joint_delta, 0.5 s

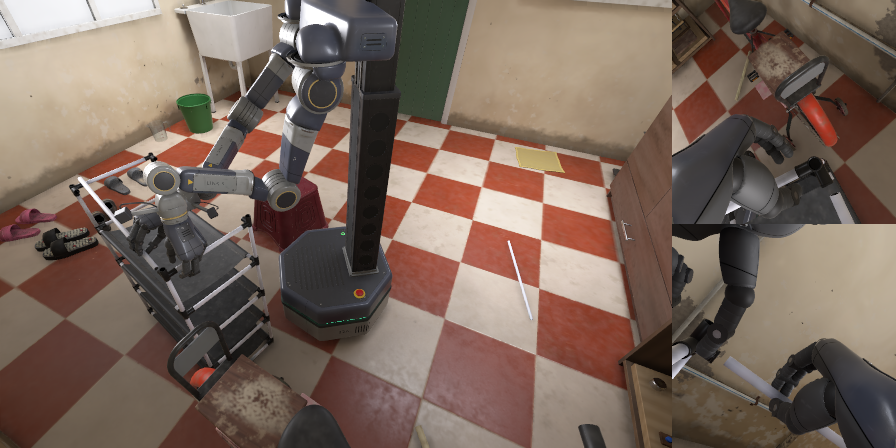R joints -30 50 -62 34 -55 -23 103, 572 292 741, 53 36 -77, 56 53 63, 7, tips 16 34 124, 24 57 125, 8 55 125, -10 43 56, -22 42 51. L joints 5 26 13 87 -24 -109 110, 469 366 740, 39 -17 -91, 61 -69 39, 32, tips 15 -23 124, 23 -70 126, 6 -70 125, -10 -41 66, -21 -40 59. Torso joints 498. Base. Camera 179 984 1392, -14 -73 -67, -98 17 1

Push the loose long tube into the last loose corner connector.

R500503498493496520503494t501522491i499493497m497489494r500500500l500500500 L496497501482503518512501t500501501r500500500l500500500 B500500500
